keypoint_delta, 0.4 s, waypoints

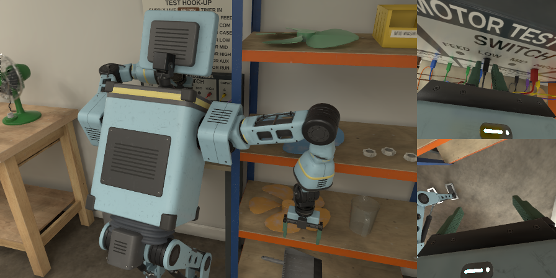R 330 898 964, 1 100 -1, 93 -1 -37, 110. L -128 546 1693, 19 73 65, 96 0 -28, 24. Base. Camera 1611, -1 44 90, 100 3 0

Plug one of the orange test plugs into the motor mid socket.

L475454443507500495508500499 B500500500
